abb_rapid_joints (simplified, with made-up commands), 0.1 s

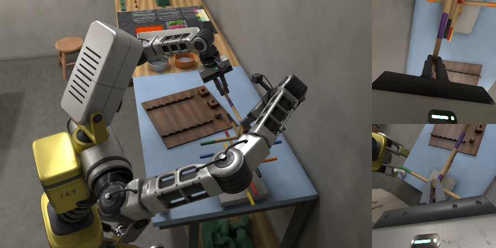R joints 119 27 -105 56 145 -101 -82, 496 -130 317, -24 48 -84, 89 45 0, 8. L joints 106 27 -78 79 96 -87 -50, 541 72 288, 30 -28 -91, -91 21 -37, 10. Torso joints 299. Base. Camera -23 -724 1005, 34 66 -68, 89 -45 0
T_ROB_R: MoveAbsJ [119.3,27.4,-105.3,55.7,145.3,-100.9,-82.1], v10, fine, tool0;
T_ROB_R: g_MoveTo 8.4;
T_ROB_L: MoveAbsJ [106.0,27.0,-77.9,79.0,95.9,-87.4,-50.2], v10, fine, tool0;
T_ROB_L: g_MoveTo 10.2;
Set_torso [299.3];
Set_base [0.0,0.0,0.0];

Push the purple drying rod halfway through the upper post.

T_ROB_R: MoveAbsJ [118.9,27.5,-105.6,56.3,144.9,-100.3,-82.2], v50, fine, tool0;
T_ROB_R: g_MoveTo 0.0;
T_ROB_L: MoveAbsJ [106.1,22.9,-77.8,78.5,95.1,-87.0,-46.6], v200, fine, tool0;
T_ROB_L: g_MoveTo 0.2;
